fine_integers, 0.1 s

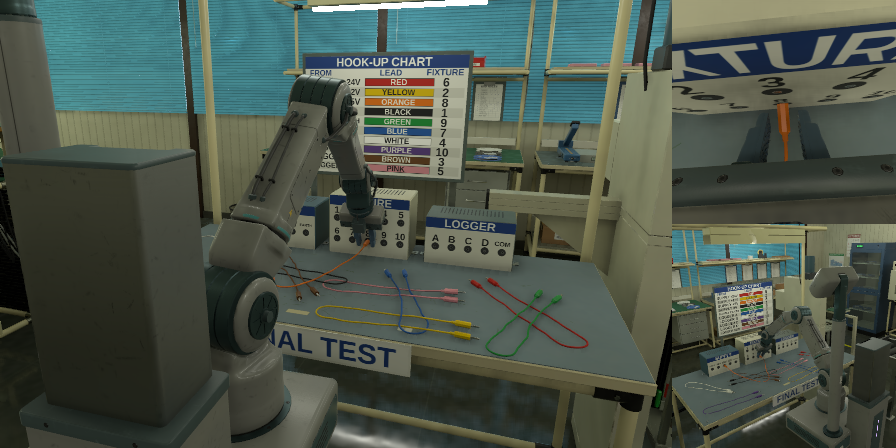R 742 -50 50, 50 -2 -87, -4 -100 -1, 28. Base. Camera -499 -311 466, 93 26 -28, 27 -96 0
74188,-4971,5042,30296,-679,8054,2820,0,0,0

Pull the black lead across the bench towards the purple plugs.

72987,-4858,6628,30296,-681,8045,2820,1,0,0
